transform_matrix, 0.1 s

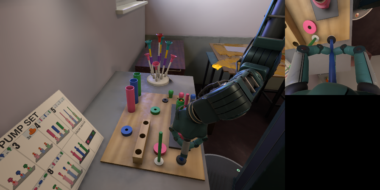R 231 352 124, 0 0 -100, -94 34 0, 7, tips 0 -14 135, 9 5 136, -9 5 136. Base. Camera 178 685 549, 44 -70 -56, -85 -52 -2
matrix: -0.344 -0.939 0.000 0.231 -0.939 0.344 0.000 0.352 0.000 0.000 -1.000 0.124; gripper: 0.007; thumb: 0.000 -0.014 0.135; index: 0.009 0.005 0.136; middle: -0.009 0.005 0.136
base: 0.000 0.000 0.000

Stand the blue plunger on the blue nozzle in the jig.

matrix: -0.340 -0.940 -0.001 0.207 -0.940 0.340 0.001 0.326 0.000 0.001 -1.000 0.152; gripper: 0.000; thumb: 0.000 -0.009 0.133; index: 0.002 0.002 0.130; middle: -0.002 0.002 0.130
